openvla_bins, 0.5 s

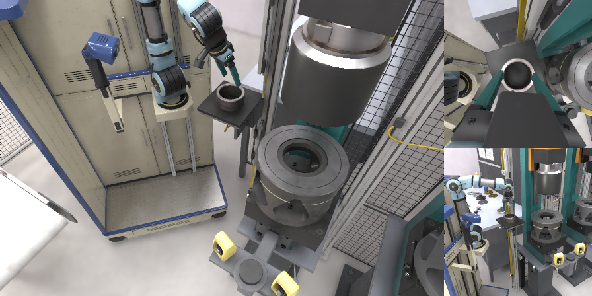R 30 -241 988, 30 43 85, 62 59 -52, 64. Camera 1789, 0 -65 -76

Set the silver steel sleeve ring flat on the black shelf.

127 108 106 128 128 128 254
